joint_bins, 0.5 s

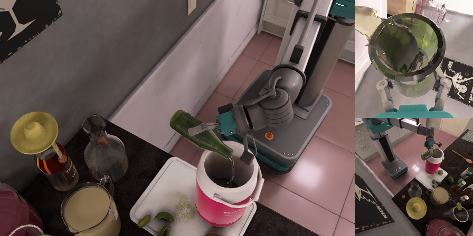R joints -13 136 179 -67 -58 -28, 962 48 307, 69 -64 -33, 42 -2 91, 52. Torso joints 793. Camera 1318 287 980, -45 -37 -82, -62 79 -1

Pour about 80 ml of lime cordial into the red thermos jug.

128 129 129 123 123 116 154 128
